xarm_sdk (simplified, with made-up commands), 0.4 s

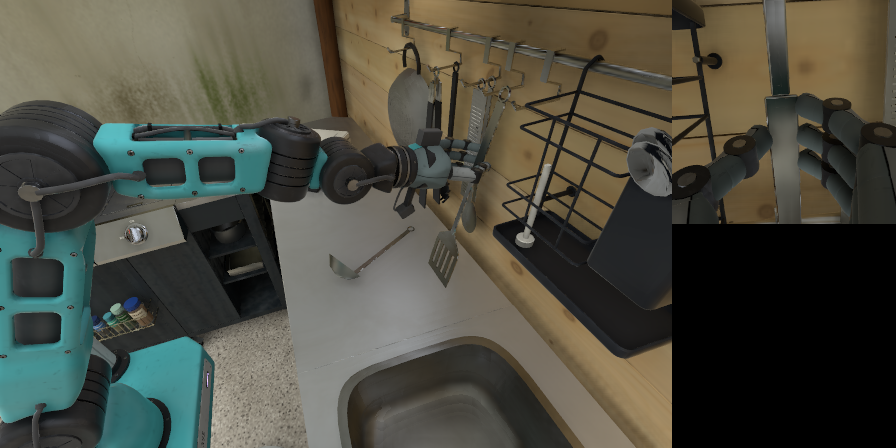R 720 88 342, 96 8 -26, -8 100 1, 13, tips 0 -14 122, 19 13 123, 0 13 123, -19 13 123. Camera 435 -296 613, 10 77 -63, 96 -24 -15
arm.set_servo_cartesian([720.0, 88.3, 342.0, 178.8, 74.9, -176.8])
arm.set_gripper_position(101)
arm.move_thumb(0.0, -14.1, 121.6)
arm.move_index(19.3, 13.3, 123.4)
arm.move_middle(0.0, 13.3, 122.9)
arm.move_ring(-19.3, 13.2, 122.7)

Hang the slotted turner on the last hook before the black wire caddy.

arm.set_servo_cartesian([732.7, 80.1, 326.6, 178.8, 74.9, -176.8])
arm.set_gripper_position(2)
arm.move_thumb(0.0, 6.8, 111.2)
arm.move_index(19.3, 1.3, 118.9)
arm.move_middle(0.0, 2.8, 118.6)
arm.move_ring(-19.3, 2.7, 118.6)
